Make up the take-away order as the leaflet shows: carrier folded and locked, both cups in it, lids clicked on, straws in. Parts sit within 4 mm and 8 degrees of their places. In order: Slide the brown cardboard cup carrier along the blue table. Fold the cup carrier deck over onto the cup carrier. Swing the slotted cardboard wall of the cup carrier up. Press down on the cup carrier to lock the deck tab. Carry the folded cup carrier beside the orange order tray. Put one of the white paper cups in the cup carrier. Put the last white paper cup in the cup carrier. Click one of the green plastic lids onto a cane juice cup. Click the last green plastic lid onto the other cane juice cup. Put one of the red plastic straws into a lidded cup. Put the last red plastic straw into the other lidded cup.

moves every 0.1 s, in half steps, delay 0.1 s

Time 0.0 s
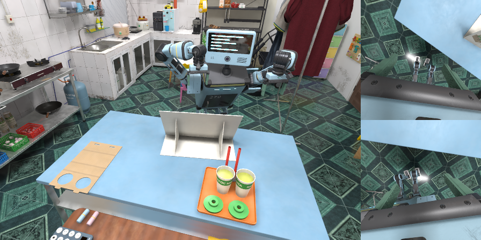C533 R526633564500600500401500486110e467593611 L636631524500600500401500486110e674607584

hold
R500496500 L500496500
R499488502e502488504 L499488502e503506490
R499480502e502476508 L499478502e504506486
R500470500e502466508 L502468501e500492488
R500462500e505460507 L500460500e495476497
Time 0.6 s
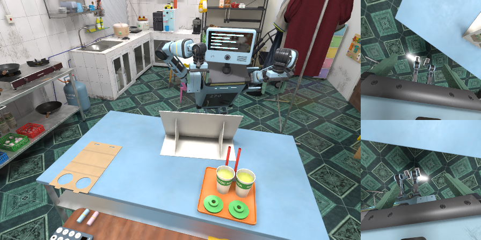C533 R526629564500600500401500486110e468590612 L636628524500600500401500486110e674607582

R501452503e507456508 L499452502e489462503
R501448503498500499500e507456508 L499448502498500499500e488456505
R500454500e505458507 L500454500e492458507
R500460500e504460505 L500460500e493460505
R500460500e504460505 L501462498e493460505
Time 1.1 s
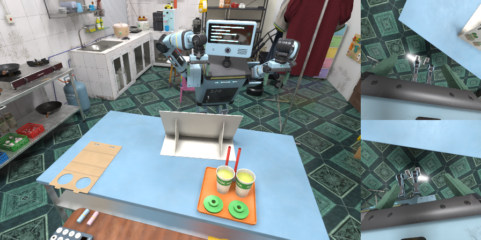C533 R526616564501600499401501486110e469578614 L636614525500600499401500486110e671597583

R500462500e504460505 L500462500e493460505
R500462500e504460505 L499460502e493460505
R500462500e502460504 L500460500e493462505
R500462500e502460504 L500462500e495462504
R500460500499500502500e504458505 L500458500e493460505
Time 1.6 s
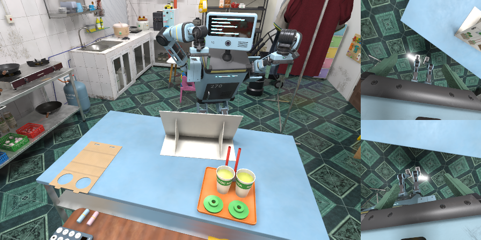C533 R526605564501600499401501486110e470567615 L636603525500600499401500486110e669586584

R500460500e503458506 L500458500e493458505
R499458502e503456506 L500458500e494458506
R499456502e502454508 L499456502e494456506
R500454500e504452509 L499454502498500499500e492454507
R500456500e505454507 L500456500e492458507
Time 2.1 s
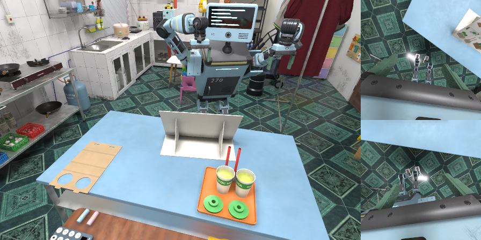C533 R526593565500600499401500486110e471555617 L636591525500600499401500486110e667574585

R499460502498500499500e502454508 L500460500e492460507
R500460500e502452508 L500460500e491458508
R500458500e505450507 L500456500e486456508
R500458500e508450507 L500458500e482458508
R500464500e506452506 L499464497e481462510
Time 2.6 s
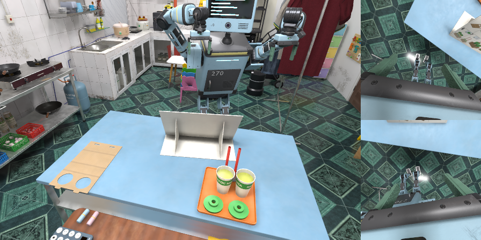C533 R526581565501600498401500486110e472542619 L636579525501600499401500486110e663562587

R499472497502500501500e507452504 L500474496e481464510
R500482496e506458501 L500486496502500501500e483472509
R501494494502500501500e505478496 L501500494e486488504
R500504496 L501508494502500501500
hold
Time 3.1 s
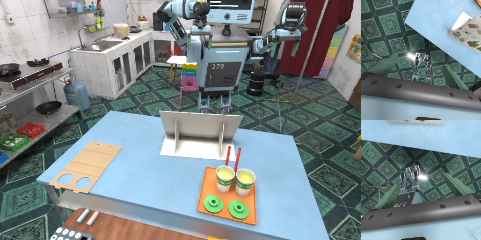C533 R526577564500600500401500486110e474530620 L636575524500600500401500486110e658554589

R500494500
hold
hold
hold
B501498497
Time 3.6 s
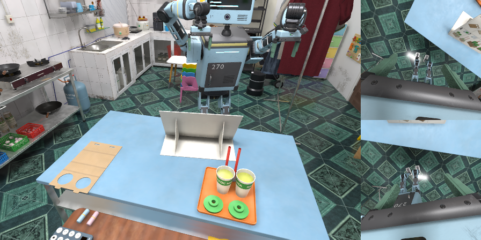C533 R526577564500600500401500486110e474531619 L636575524500600500401500486110e658555589

B503495493
B504491490
R496500500501500498500 B505488487
B507486483
L497498501 B508484480
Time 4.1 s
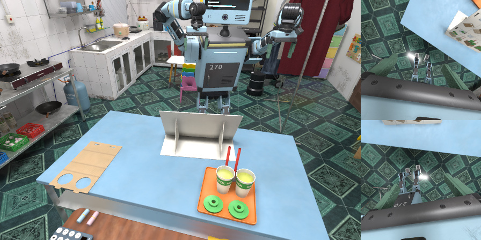C533 R519577563500600500401500490110e469531620 L627575520500600500401500489110e653555585

B509481477
B510479473
B511476470
B512474468
B513472466
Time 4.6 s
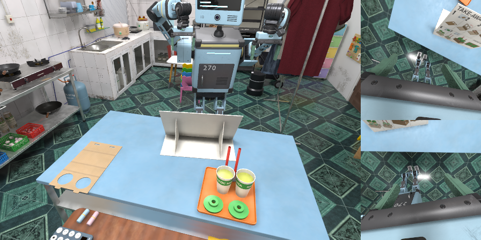C533 R499577563500600500400500500110e456531624 L602575509500600500400500499110e636555572

B514470463
B515468461
B516466459
B516464457
B516463455
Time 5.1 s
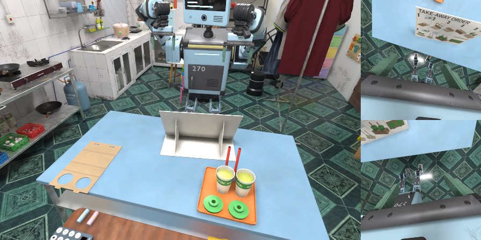C533 R469577566500600500401500515110e436531633 L563575497500600500401500514110e606555555

B517462454
B517462453
B517461453
B518461452
B518460452
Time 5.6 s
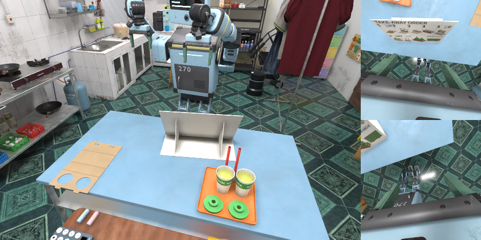C533 R434577576500600500405500532110e414531647 L514575491500600500405500532110e567555540

B518460452
B518461452
B517461452
B517461453
B517462455
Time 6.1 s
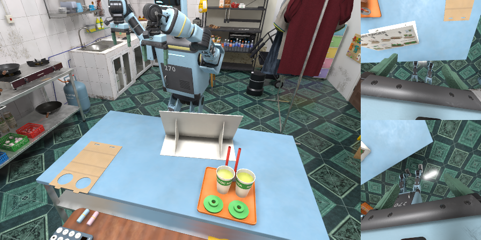C533 R400577592501600500413500549110e394531666 L463575494500600500413500549110e525555533

B517464456
B516465457
B515466459
B514468461
B514470463
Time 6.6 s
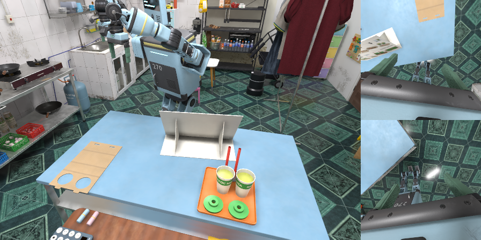C533 R373577612501600500422501563110e379531687 L419575505500600500422500563110e485555533

B513472465
B512474468
B511476471
B510479474
B509481477
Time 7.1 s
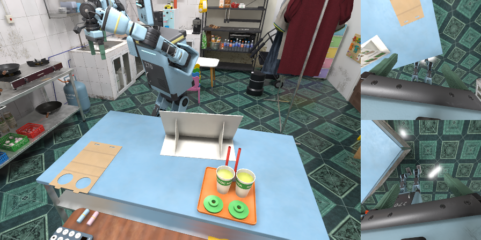C533 R355577630500600500431501572110e370531704 L387575518500600500430500572110e456555537

B508484480
B507487483
B506489486
B504492490
B502495494
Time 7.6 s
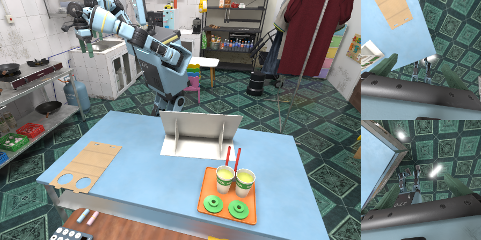C533 R346577640500600500436501577110e366531714 L371575526500600500435500576110e439555542

hold
hold
hold
hold
hold
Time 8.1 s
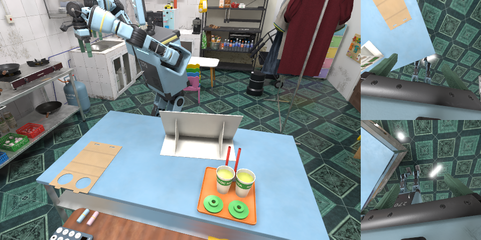C533 R346576641500600500436500577110e365531715 L370575527500600500436500577110e437555542

hold
hold
hold
R488514505497500505460e485516514 L503520488496496502490
R473532510491500511460e468536532 L503542474493494505500
R456550516486500515460e455556550 L504564461490490506500
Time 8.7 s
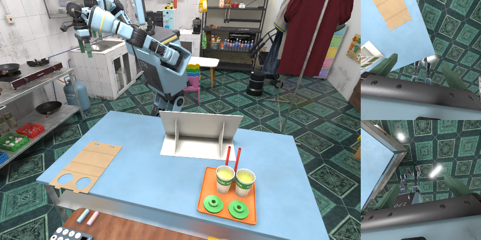C533 R345578642499600499436500577110e364532717 L370577526499600499435500576104e438555540

R446560522483500520460e460562560 L508578451486488508500
R439566525480500526460e473564566 L509588445485486510500
R437568526479500527460e480570567 L510590443484486512500
R437570526480502526460 L510592443484484512500
R437570526480502526462 L509590445484484512500
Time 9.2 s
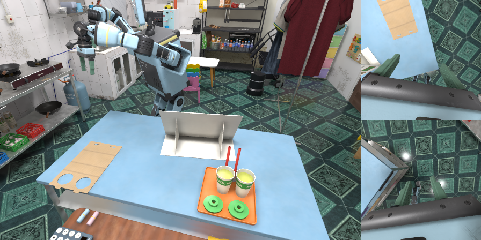C533 R330594648479596482437500577038e355549733 L372599513493599485427505568100e450564526

R436570527480500526500 L508592442484486512500
R437568528480500526500 L508590442484486512500e529536473
R444564525481500524500 L510590443485486510500e526534478
R450556522482500522500 L510590443485486510500e521540480
R460544516488502516500 L511592442482484511500e517542482
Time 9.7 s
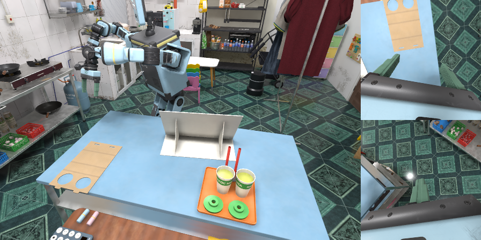C533 R313613654458583465437501577000e350580748 L375624497486594468417506556100e459575518

R473530510494502510500 L510590443482484511500e512540486
R487514506 L510588443484486512500e509540489
R498506503499500502500 L513592443484486512500e506544490
L513592443482486511500e500546493
R500500500 L510590443483486509500e493550496
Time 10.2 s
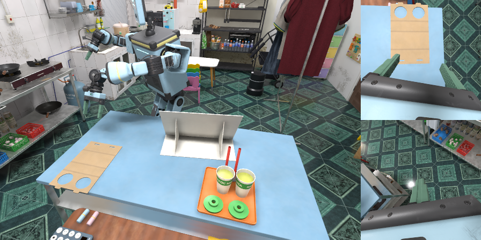C533 R307620657450577459437500578000e349604750 L378649481483586452409505542100e462587514

L509588445484484512500e489552498
L510590443484484512500e487554502
L509584445485486510500e483554506
L510578450485488510500e482552508
L508558463487490506500
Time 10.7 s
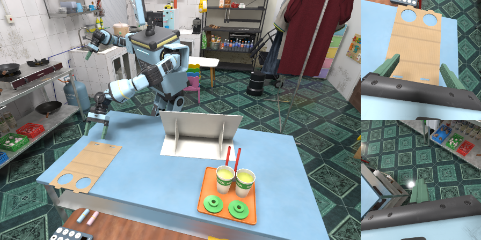C533 R307620657450577459437500578000e349604750 L381674466483576437404502528100e459601514

L505540475493494505500
L500536488496496502500
L501542498
L499536502
L500524500
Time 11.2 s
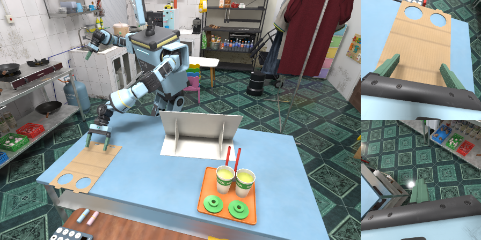C533 R307620657450577459437500578000e349604750 L382687460485571431403501522100e455611516

L500512500
hold
hold
hold
Re498512496
Re493528489
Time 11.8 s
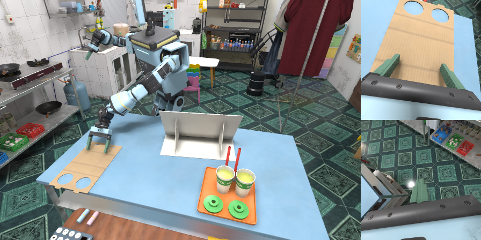C533 R307620657450577459437500578000e349604750 L382691460484571431403501523100e454613517

Re489540482
Re488550477
Re488556472
Re486560464
Re486560460
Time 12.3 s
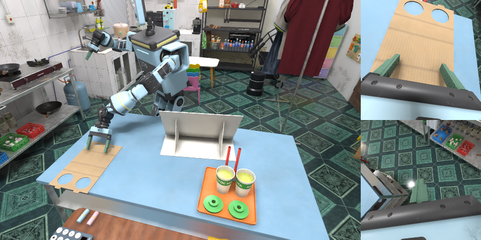C533 R307619657450576459437500578000e346615745 L382691460485571431403501522100e454613517

Re488560456
R501498498e489556452
Re491554448
Re493544457
hold
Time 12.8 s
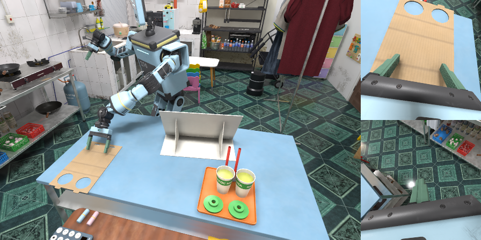C533 R307619657450576459437500578000e343632733 L382691460485571431403501523100e454613517

hold
hold
hold
hold
L500502500
L500506500
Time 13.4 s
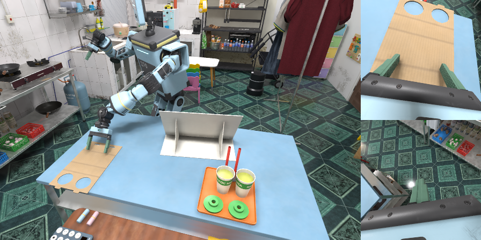C533 R307619657450576459437500578000e343634730 L382691460484571431403501523100e454613517

L500510500
L500512500
L500512500
L500512500
L500500500
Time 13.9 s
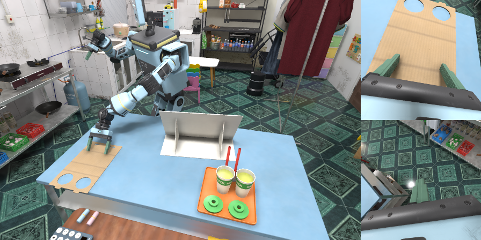C533 R307619657450576459437500578000e343634731 L382693460485571431403501522100e454615518

hold
hold
hold
hold
hold
L500506500499500502500
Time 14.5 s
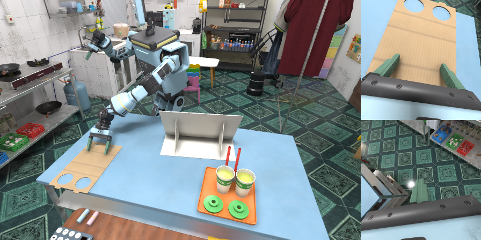C533 R307619657450576459437500578000e343634730 L382693460485571431403501523100e454615518

L500510504501502503500
L503512523504502500500
L511512545507500500500
L518512568512500500500
L521514584514500499500
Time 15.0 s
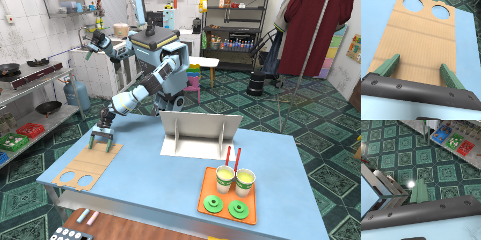C533 R307620657450576459437500578000e343634731 L383693466484571432403501524100e456614517

L523514592514498499500e522488490
L525514593517498498500e517488491
L526514591517498498500e517494494
L524514590517498498500e515498495
L525514593517498498500e512500495
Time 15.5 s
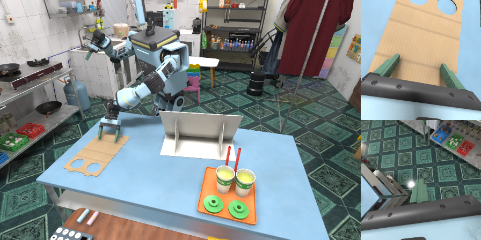C533 R307619657450576459437500578000e343634731 L389693489486578440403501524100e461610514

L525514593517498498500e509504496
L525514593517500498500e505504499
L526514591515500497500e503506502
L526514594515498497500e499510502
L526514594515498497500e496512502
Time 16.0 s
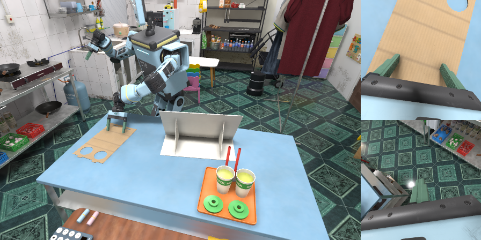C533 R307619657450576459437500578000e343634731 L395694513488585448403501524100e463610513

L526514594515500497500e494512503
L525514596515500497500e490514506
L526514594515498497500e487516506
L529514593515498497500e486518508
L527514592514500499500e482520511
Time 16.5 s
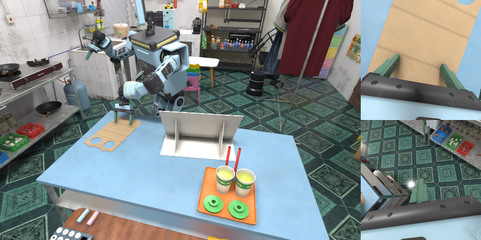C533 R307619657450576459437500578000e343634731 L400694537490590458403500523100e460612515

L523512587513500498500
L519512571513500498500
L513512549510500499500
L509512528
hold
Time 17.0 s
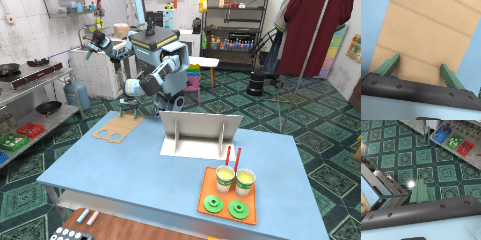C533 R307619657450576459437500578000e343634730 L404694554492593465403500523100e454615517

hold
R511510485498496499500e502494508 L504492505504500500500
R525522468498492499500e503486518 L502474497504500500460
R543532451497486501500e504480521 L487464467507502500460
R554540439496484500500e502498504 L475468439514504496460
